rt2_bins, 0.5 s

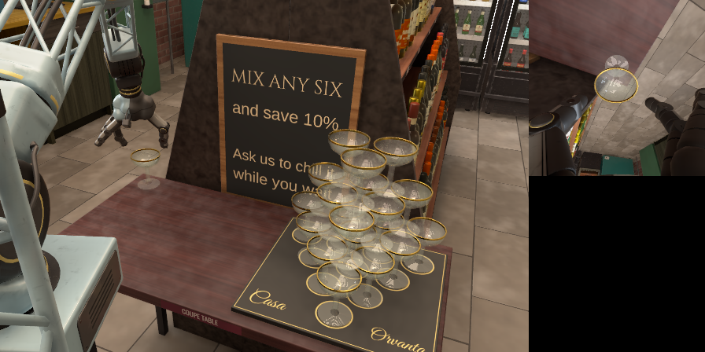R 909 70 140, 28 0 -96, 2 100 0, 101, tips 0 -64 176, 30 125 157, 0 61 178, -30 125 157. Base. Camera -348 -346 721, 88 3 -48, 4 -100 2

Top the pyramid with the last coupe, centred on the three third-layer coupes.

0 128 126 91 128 128 128 94 128 129 128 128 128 128 128 126 128 128 128 128 128 128 128
